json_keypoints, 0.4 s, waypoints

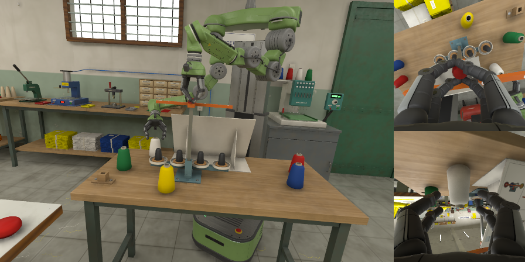R 434 -340 108, 58 57 -59, -70 71 0, 70, tips 18 -43 147, 18 43 146, -18 43 147, -18 -43 146. L 570 -5 361, 0 0 -100, 20 -98 0, 0, tips 22 -1 141, 18 -12 147, -18 0 143, -18 11 145. Base. Camera 1292 477 452, -82 -51 -25, -54 84 6
{"right": {"points": [364.9, -407.7, 178.4, 465.5, -371.5, 107.9, 402.5, -307.5, 108.0], "thumb": [18.3, -43.1, 146.9], "index": [18.4, 42.7, 146.4], "middle": [-18.4, 43.4, 146.8], "ring": [-18.4, -42.8, 146.4]}, "left": {"points": [569.8, -5.6, 480.5, 571.8, -15.2, 360.5, 567.8, 4.4, 360.5], "thumb": [22.0, -1.5, 141.0], "index": [18.4, -12.3, 147.4], "middle": [-18.4, -0.4, 143.0], "ring": [-18.4, 10.8, 145.2]}, "base": [0.0, 0.0, 0.000]}

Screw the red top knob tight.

{"right": {"points": [386.6, -388.2, 156.1, 487.7, -351.5, 86.5, 424.8, -287.6, 86.6], "thumb": [18.5, -42.6, 146.9], "index": [18.4, 42.2, 146.4], "middle": [-18.4, 43.2, 146.8], "ring": [-18.4, -43.1, 146.4]}, "left": {"points": [570.3, -7.3, 482.7, 572.2, -17.2, 362.7, 568.2, 2.4, 362.7], "thumb": [18.9, 1.8, 142.6], "index": [18.4, 3.4, 141.0], "middle": [-18.4, 2.6, 140.5], "ring": [-18.4, -0.2, 140.7]}}
